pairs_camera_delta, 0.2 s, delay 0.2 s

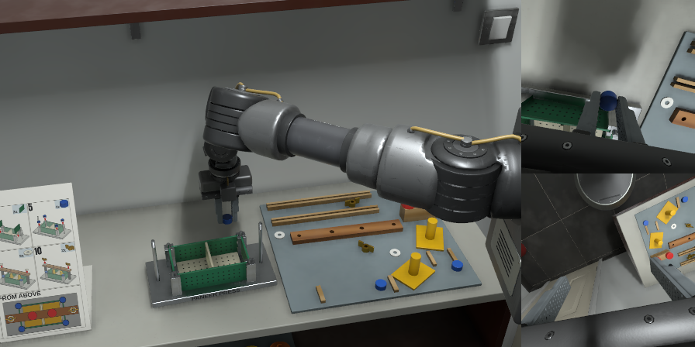R 609 -145 1237, 1 81 59, -100 0 2, 110. L -76 97 1542, 1 81 59, 98 -13 17, 22. Base. Camera 1066, -1 -81 -59

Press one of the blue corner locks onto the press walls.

R: position x=+0 y=+0 z=+0 | L: position x=-95 y=+25 z=-62 rotation rx=+0.1 ry=-1.0 rz=-0.8 grip=-22
